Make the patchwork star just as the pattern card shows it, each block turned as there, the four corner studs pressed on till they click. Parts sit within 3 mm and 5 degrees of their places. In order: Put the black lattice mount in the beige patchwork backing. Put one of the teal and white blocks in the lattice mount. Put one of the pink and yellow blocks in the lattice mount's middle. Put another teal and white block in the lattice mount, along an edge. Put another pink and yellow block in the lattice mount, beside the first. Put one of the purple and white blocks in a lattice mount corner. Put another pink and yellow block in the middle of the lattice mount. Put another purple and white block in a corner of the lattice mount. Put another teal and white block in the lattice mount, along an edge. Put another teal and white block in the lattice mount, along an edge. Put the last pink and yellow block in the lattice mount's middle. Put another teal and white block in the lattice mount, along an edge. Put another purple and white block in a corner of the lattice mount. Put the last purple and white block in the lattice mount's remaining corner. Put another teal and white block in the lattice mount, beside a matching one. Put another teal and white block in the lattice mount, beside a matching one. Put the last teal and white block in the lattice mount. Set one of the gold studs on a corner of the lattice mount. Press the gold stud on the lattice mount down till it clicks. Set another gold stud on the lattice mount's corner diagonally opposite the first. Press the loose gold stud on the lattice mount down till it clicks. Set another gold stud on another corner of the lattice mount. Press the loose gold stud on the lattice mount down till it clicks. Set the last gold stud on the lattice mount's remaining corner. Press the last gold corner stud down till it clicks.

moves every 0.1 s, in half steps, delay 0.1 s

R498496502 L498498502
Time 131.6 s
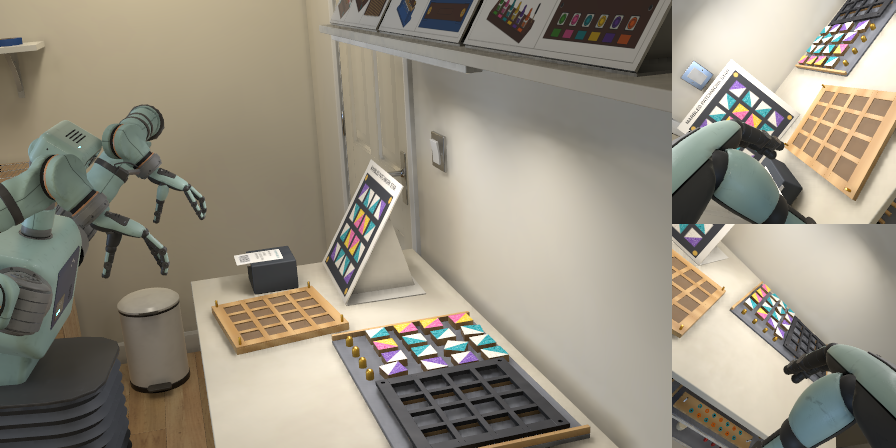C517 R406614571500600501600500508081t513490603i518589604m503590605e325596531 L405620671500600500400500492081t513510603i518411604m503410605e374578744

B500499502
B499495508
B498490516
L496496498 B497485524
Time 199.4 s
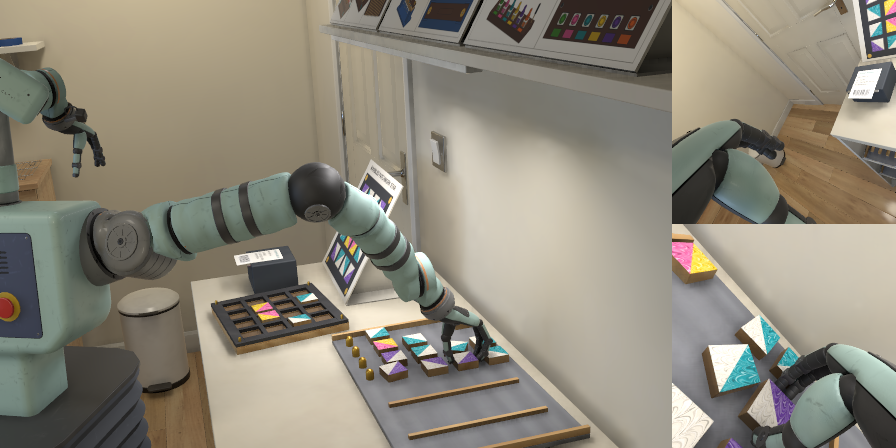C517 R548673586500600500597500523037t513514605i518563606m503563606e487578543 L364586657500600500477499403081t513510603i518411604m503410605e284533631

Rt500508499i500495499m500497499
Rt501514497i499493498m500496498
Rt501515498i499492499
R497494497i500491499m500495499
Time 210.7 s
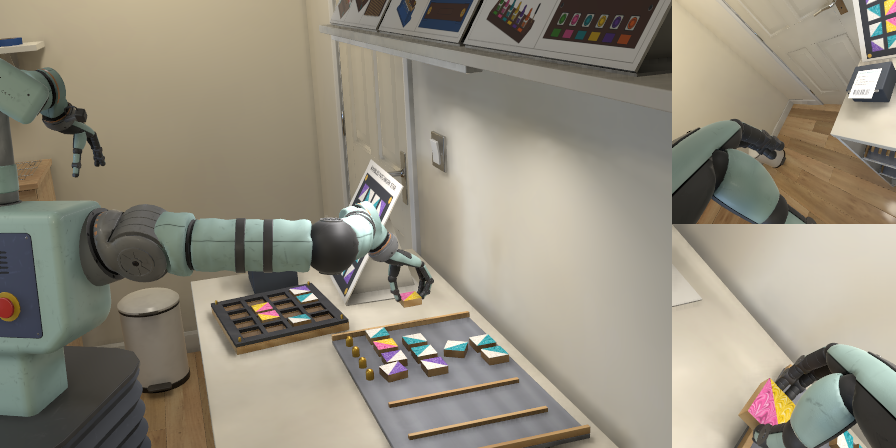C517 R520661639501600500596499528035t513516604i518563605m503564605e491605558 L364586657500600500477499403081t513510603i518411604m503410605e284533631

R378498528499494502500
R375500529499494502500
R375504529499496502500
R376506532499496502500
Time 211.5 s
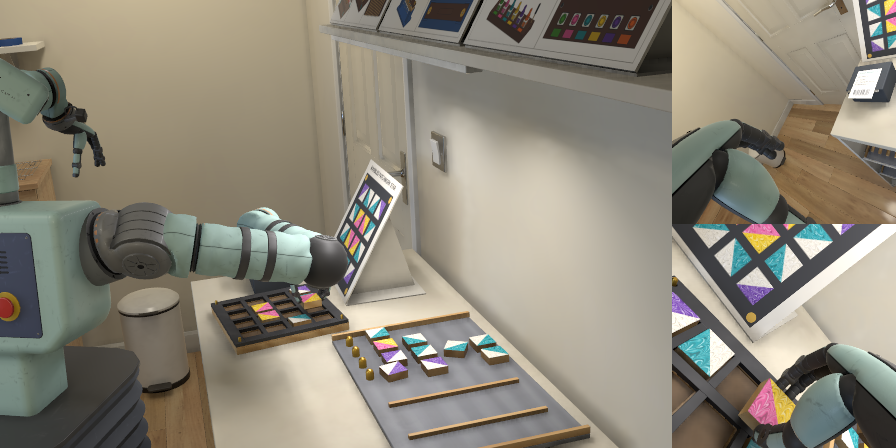C517 R469665652500600500594500534035t513516604i518563605m503563605e484620580 L364586658499600500477499403081t513510603i518411604m503410605e284533631

R468500505
hold
hold
hold
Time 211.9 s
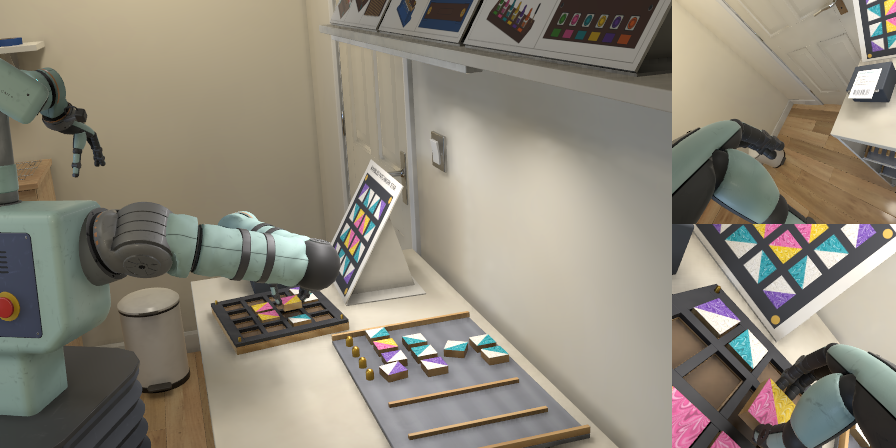C517 R463666653500600500594500535035t513516604i518563605m503563605e482621582 L364586657500600500477500403081t513510603i518411604m503410605e284533631

R500506500502498501500
R500516500502496501500
R498518499
R498514499
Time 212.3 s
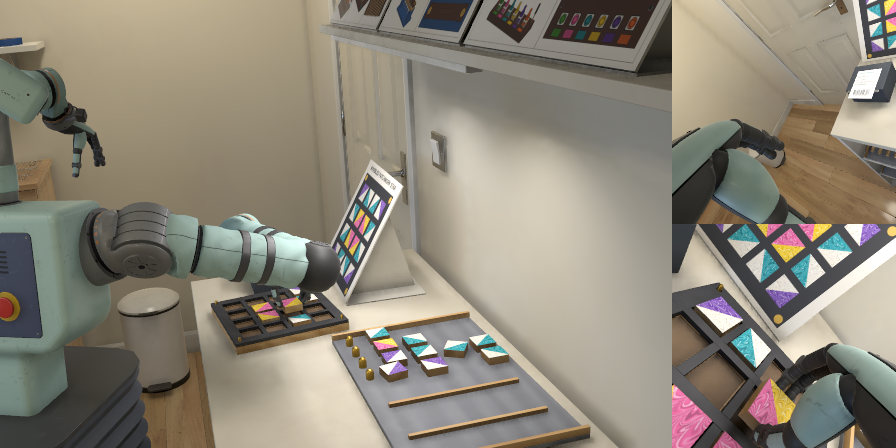C517 R463669654500600500593500537035t513516604i518563605m503563605e482623581 L364586658500600500477499403081t513510603i518411604m503410605e284533631

R499510497
R497504497
R496500499
R498498499
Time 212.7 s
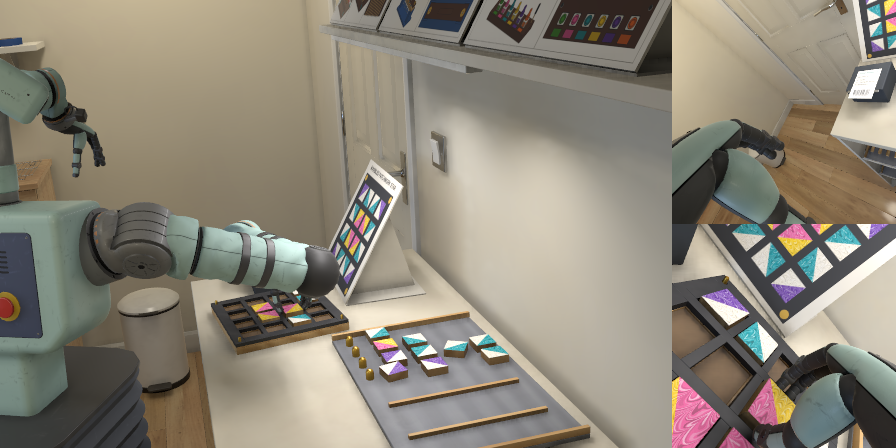C517 R463671654500600500593500537035t513516604i518563605m503563605e482624581 L364586657500600500477499403081t513510603i518411604m503410605e284533631

Rt500514497i500491499
hold
Rt500510498i500493499m500496499
Rt500503500i500498500m500499500
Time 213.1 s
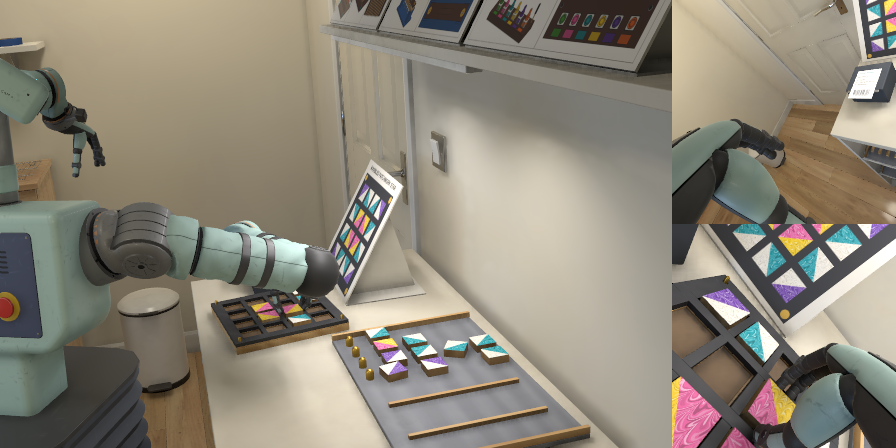C517 R463671654500600500593500537035t512516604i518563605m503564605e482624581 L364586657500600500477499403081t513510603i518411604m503410605e284533631

Rt501500500i500501500m500501500
Rt501499500i500502500
Rt500499500i500502500m500502500
Rt500499500
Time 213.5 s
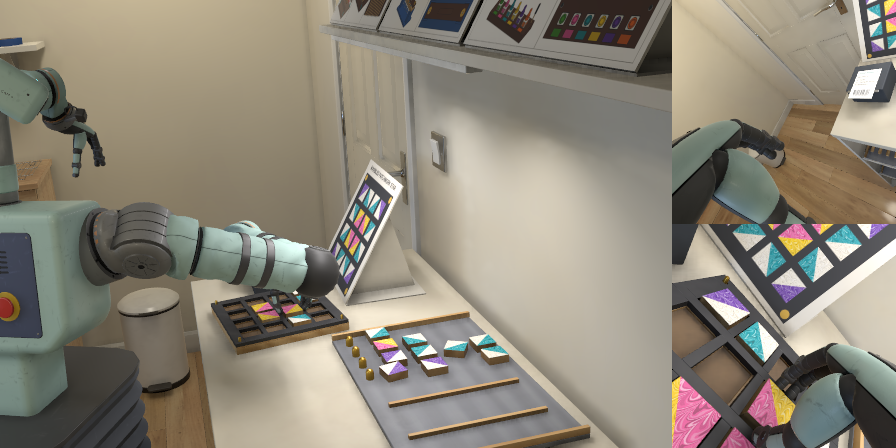C517 R463671654500600500593500537039t513514604i518565605m503565605e482624581 L364586657500600500477499403081t513510603i518411604m503410605e284533631

R499494497
R499484497
R499474497
R504470491
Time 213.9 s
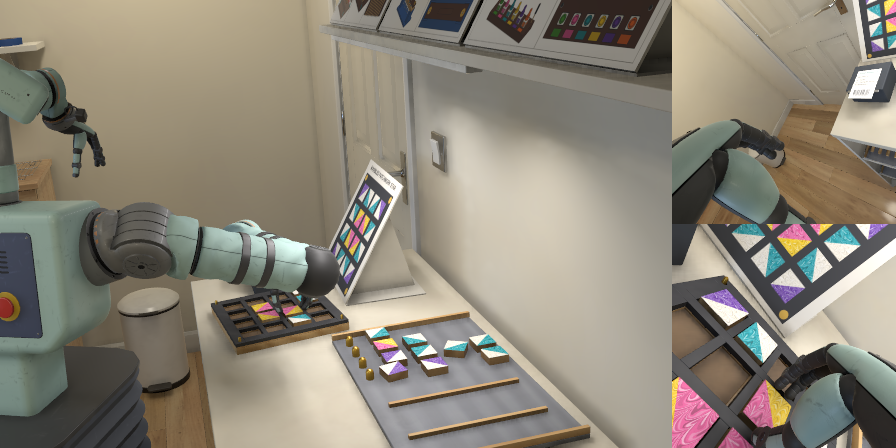C517 R464669654500600500593500537040t513513604i518566605m503566605e482623581 L364586658500600500477499403081t513510603i518411604m503410605e284533631

R510468478498500499500
R533468448
R552470419
R563478402
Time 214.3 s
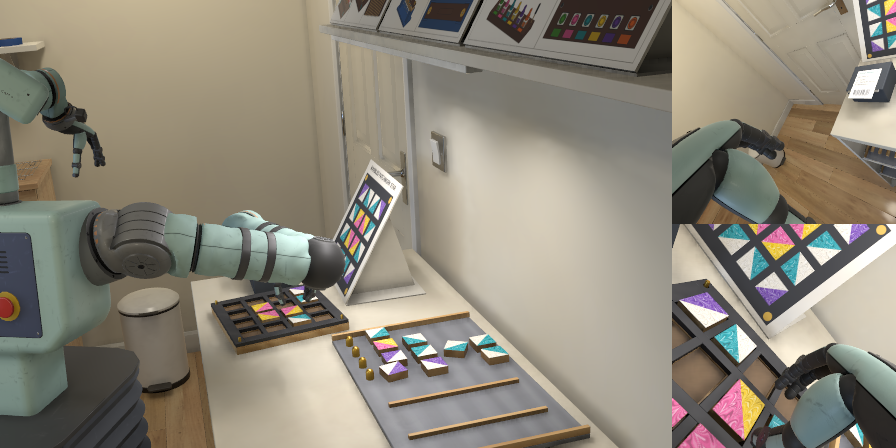C517 R469663646500600500593500537040t513513604i518566605m503566605e488614570 L364586658500600499477499403081t513510603i518411604m503410605e284533631

R569488398
R570494396
R567498397
R567500399498498499500
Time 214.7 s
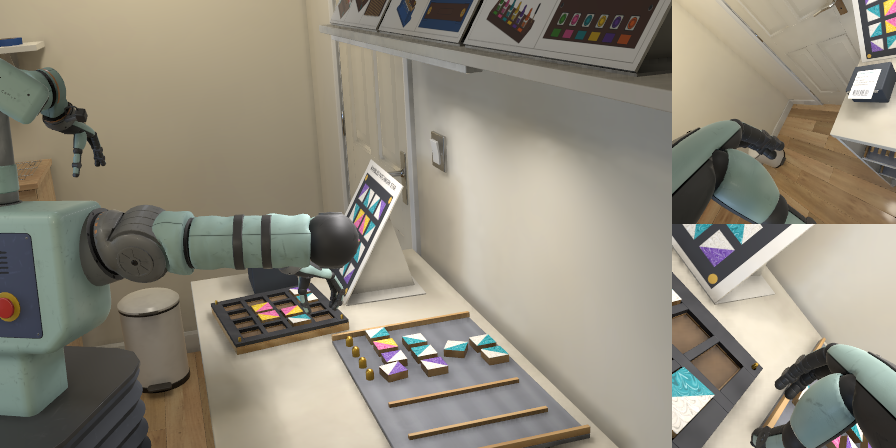C517 R485661623500600500593500537040t513513604i518566605m503566605e490589547 L364585657500600500477499403081t513510603i518411604m503410605e284533631

R566504401
R564506400
R567508399499500502500
R567512397
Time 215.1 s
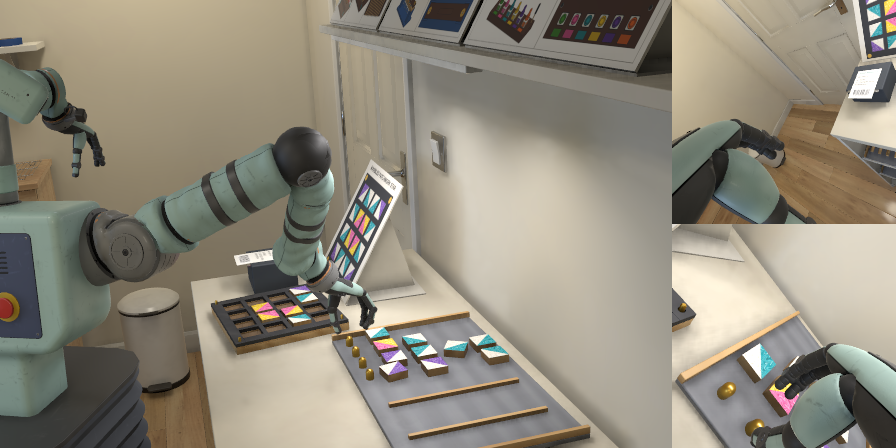C517 R500663601501600500592499538040t513513604i518566605m503566605e479558549 L364586658500600499477499403081t513510603i518411604m503410605e284533631

R564516400500500500500
R549514423
R534510446
R515502473
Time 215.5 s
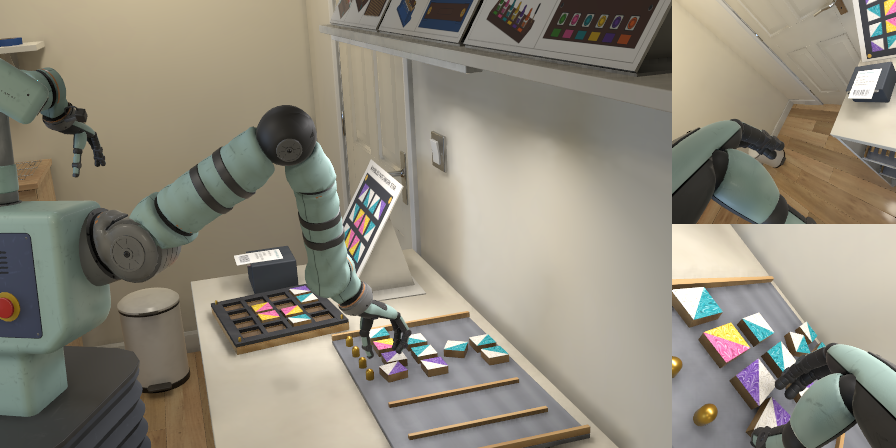C517 R513667582500600500592500539040t513513604i518566605m503566605e478556545 L364585657500600500477500403081t513510603i518411604m503410605e284533631

R501498492
R498496499
hold
R498498499t500498500i500502500m500502500
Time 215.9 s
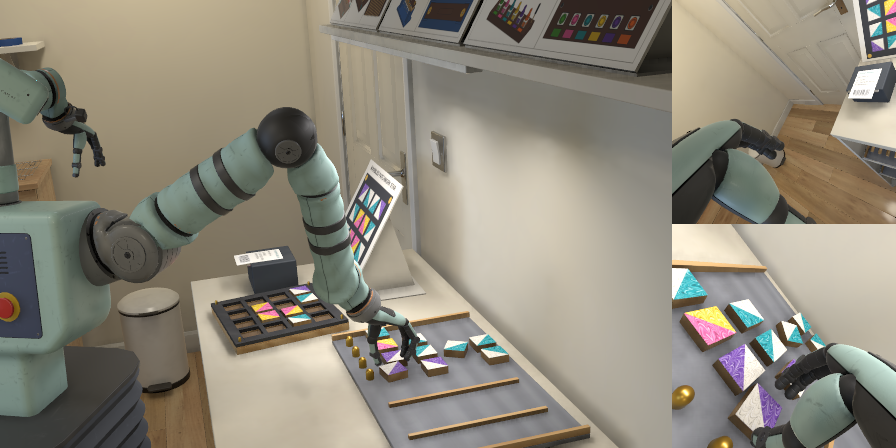C517 R514668580500600500592500538040t513513604i518566605m503566605e478557545 L364586658500600499477499403081t513510603i518411604m503410605e284533631

R500508500
R502518501500498500500
R500522500
R498518499
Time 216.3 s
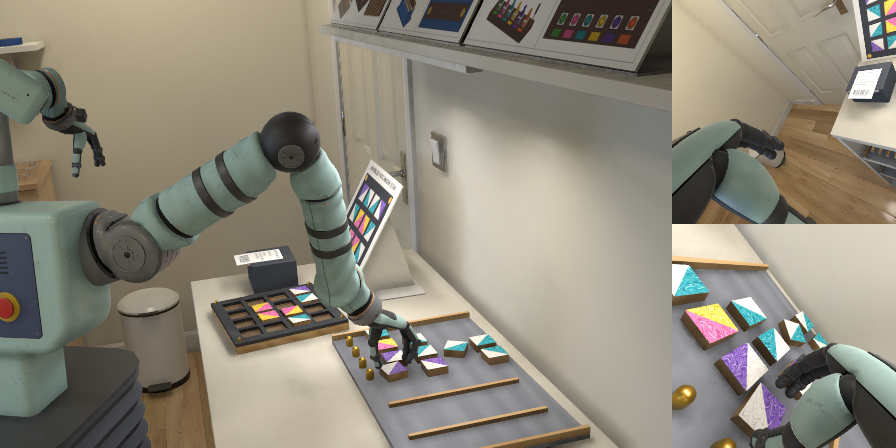C517 R515671581500600500592500539044t513511604i518567605m503568605e481560545 L364586657500600500477500403081t513510603i518411604m503410605e284533631

R499508497
hold
R496496499
hold
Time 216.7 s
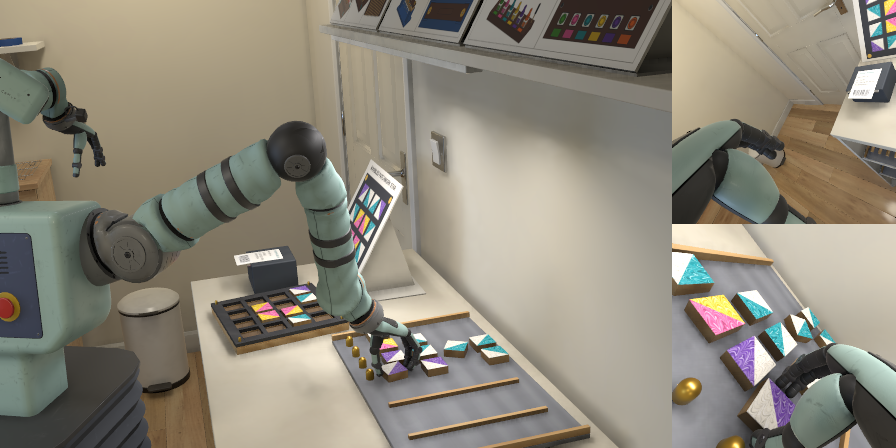C517 R515673580500600500592500539044t513511604i518567605m503568605e481562544 L364586657500600500477499403081t513510603i518411604m503410605e284533631

hold
hold
Rt500506500i500495500m501495500
hold
Ri500495500m500495500
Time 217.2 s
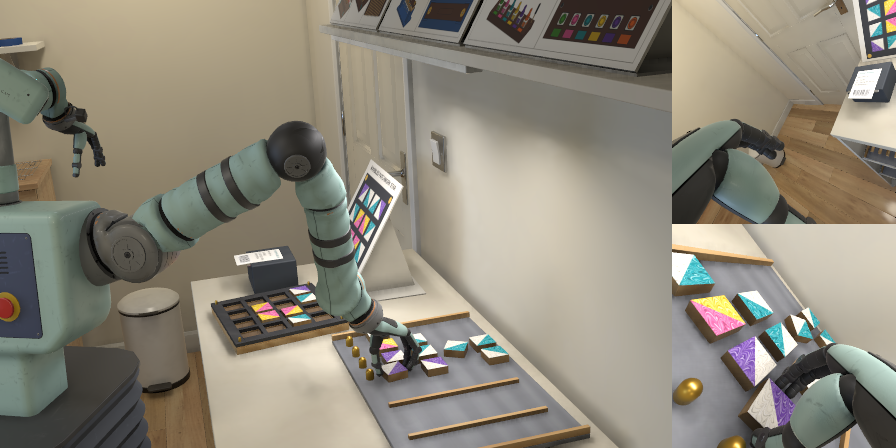C517 R515673581500600500592500539038t513514605i518564605m504565605e481562544 L364586657500600500477499403081t513510603i518411604m503410605e284533631

Rt500501500i500499500m499500500
Rt500506499i500496499m500499499
Rt501512498i499493499m500497499
Rt501515497i499491498m500496499
Rm500496499
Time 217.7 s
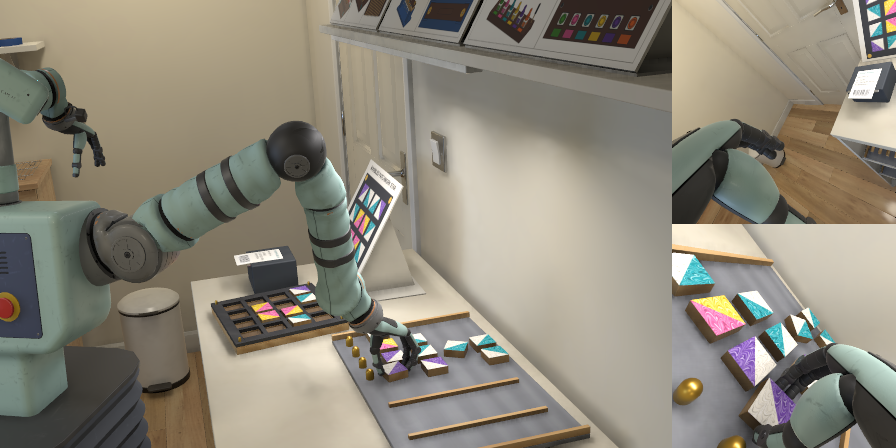C517 R515673581500600500592500539036t513516604i518564605m503564605e481562544 L364586657500600500477499403081t513510603i518411604m503410605e284533631

R498488499i500490498m500495499
R498474499
R488466504502500501500
R476462512
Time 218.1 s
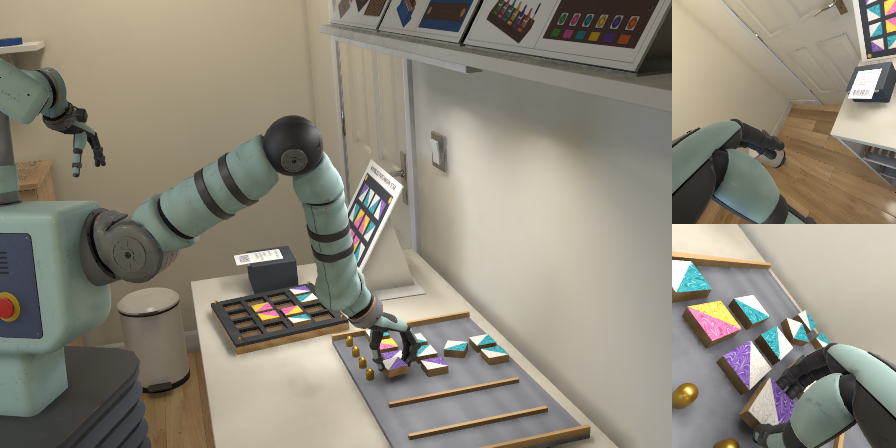C517 R514669581500600500592500539035t513516604i518563605m503564605e479558545 L364586657500600500477499403081t513510603i518411604m503410605e284533631

R453462533
R428464558500502500500
R417472575
R417482588500502500500
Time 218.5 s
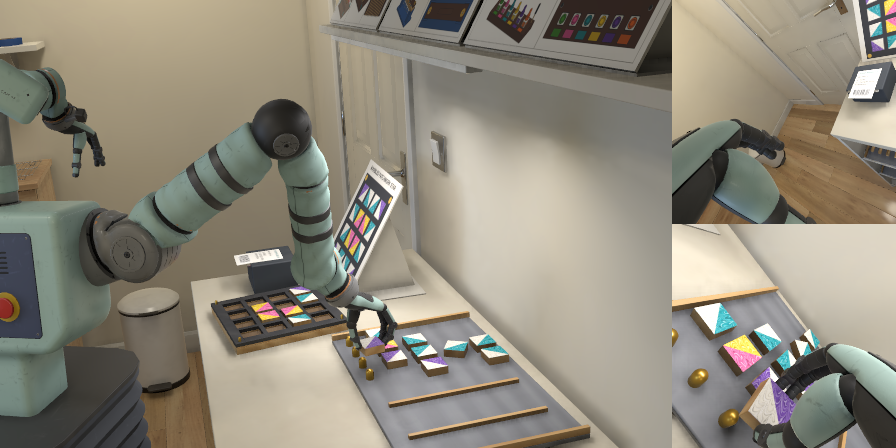C517 R500662593500600500592500538035t513516604i518563605m503564605e477554548 L364586657500600500477499403081t513510603i518411604m503410605e284533631

R425492595
R435498601502502501500
R447500604502502501500
R460502609502502501500e542728518 Le502500501
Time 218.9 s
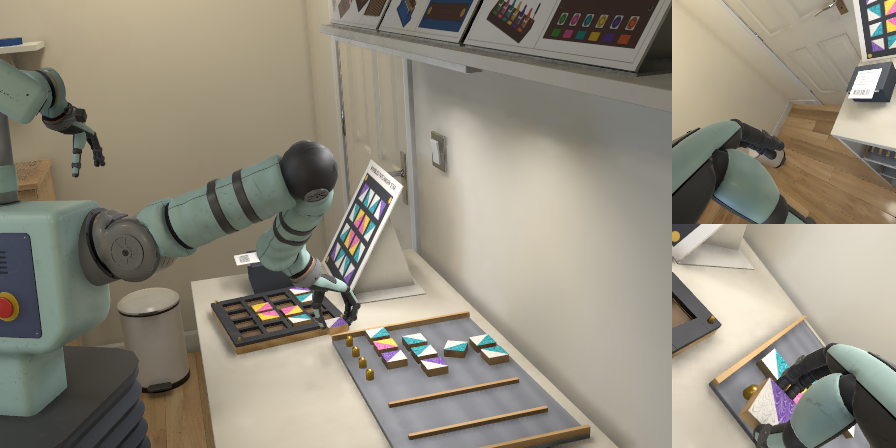C517 R486662616500600500593500536035t513516604i518563605m503564605e489583545 L364586658500600500477500403081t513510603i518411604m503410605e284533631

R466508616
R470514621501500498500
R481514606
R489508573
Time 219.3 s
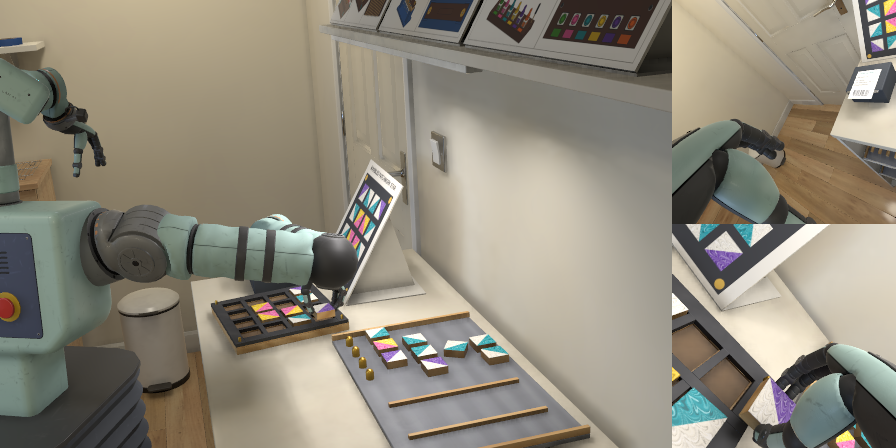C517 R481665640499600499593501536035t513516604i518563605m503564605e489615563 L364586658500600500477499403081t513510603i518411604m503410605e284533631

R496504539
hold
R500496500503502499500
R501496498
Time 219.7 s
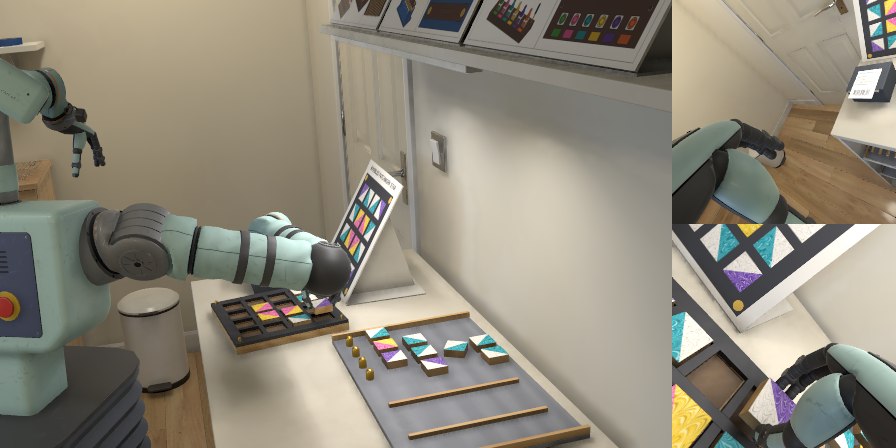C517 R480666646500600500594500535035t513516604i518563605m503564605e487618568 L364585657500600500477500403081t513510603i518411604m503410605e284532631

hold
hold
R498506499501498498500
R498514499
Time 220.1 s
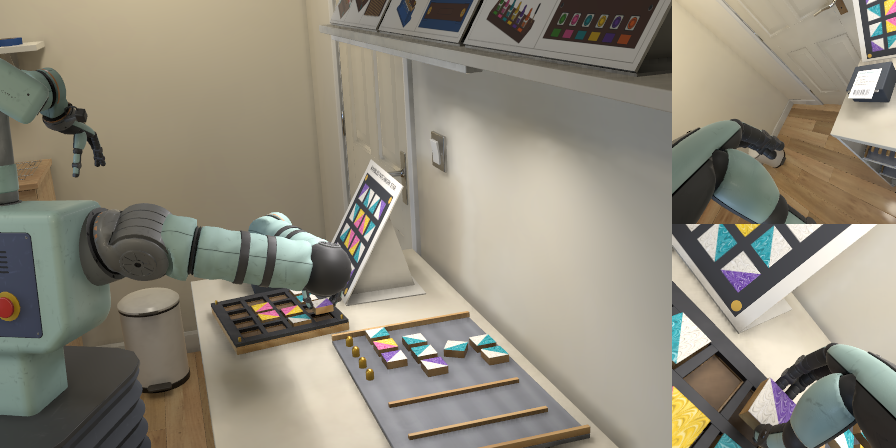C517 R480667646500600500593500536035t513516604i518563605m503564605e487619568 L364586658500600499477499403081t513510603i518411604m503410605e284533631

R499516497
R499514497
R498510499
R496504499
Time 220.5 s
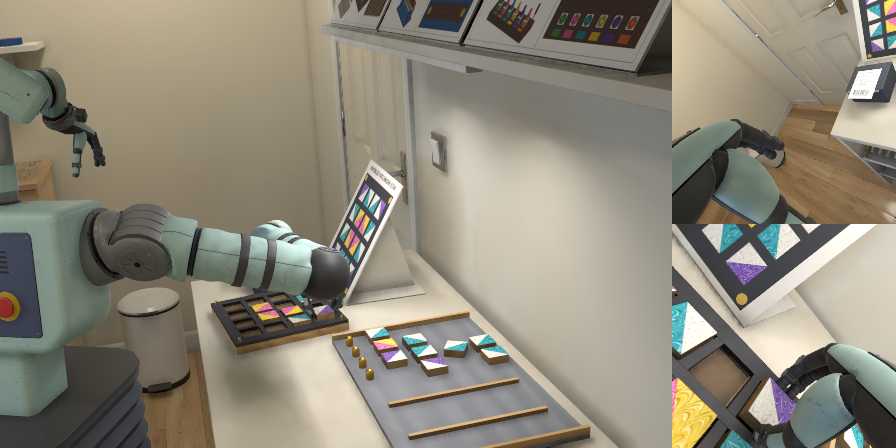C517 R481671646500600500593499536035t513516604i518563605m503564605e486621568 L364586657500600500477500403081t513510603i518411604m503410605e284533631

R496500499
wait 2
R499496497
R499496497499502502500
hold
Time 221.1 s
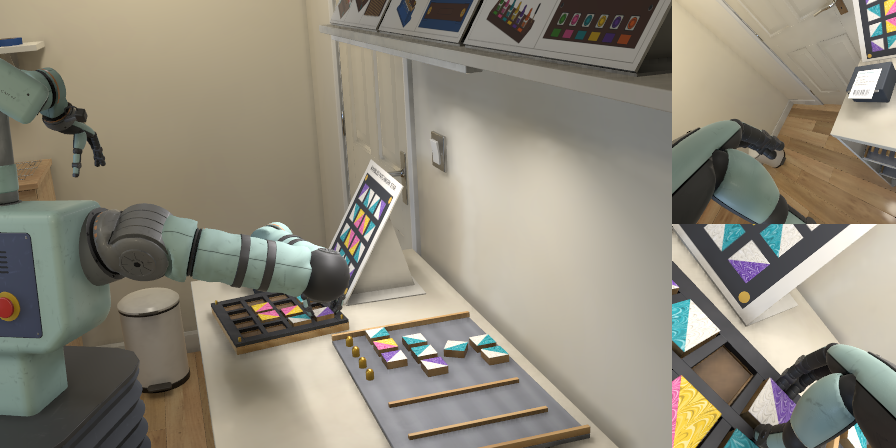C517 R480671646500600500593500536035t513516604i518563605m503564605e486621568 L364586657500600500477499403081t513510603i518411604m503410605e284533631

R498496499500500500500
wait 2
Rt500510498i500493499m501496499
Rt500503500i500498500m500499500
Rt500499500i500501500m500501500
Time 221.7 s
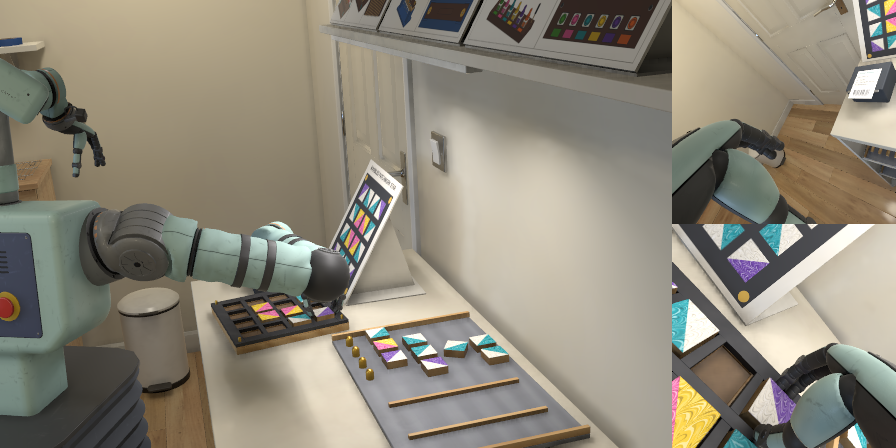C517 R480671646500600500594500535036t512515604i518563605m504564605e486621568 L364586657500600500477499403081t513510603i518411604m503410605e284533631

Rt500499500i500501500
Rt500499500i500502500m500502500
hold
R499494497
